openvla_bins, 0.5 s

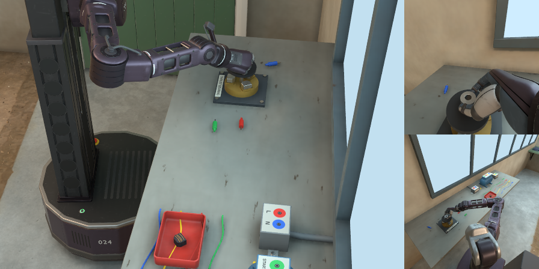R 115 -209 1842, 11 8 99, 99 10 -12, 13, tips 17 21 104, 12 56 105, 5 38 53, -9 36 47, -18 35 43. Base. Camera 1148, -1 -76 -65

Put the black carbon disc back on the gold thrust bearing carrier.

129 138 137 120 127 129 0 127 128 127 128 128 128 128 128 128 128 128 128 128 128 128 128 128 128
